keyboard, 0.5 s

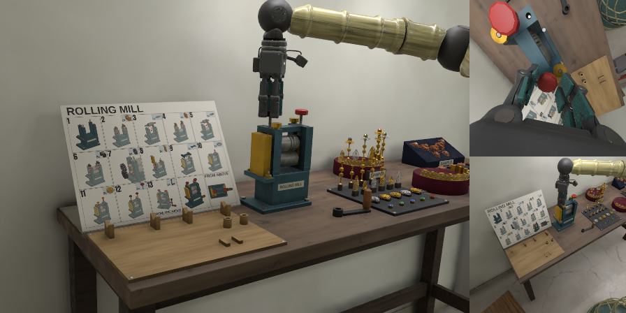R 98 148 1239, 0 100 0, -25 0 -97, 43. Base. Camera 400, 1 22 98, 100 -4 0

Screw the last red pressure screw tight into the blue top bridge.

> q11 x1
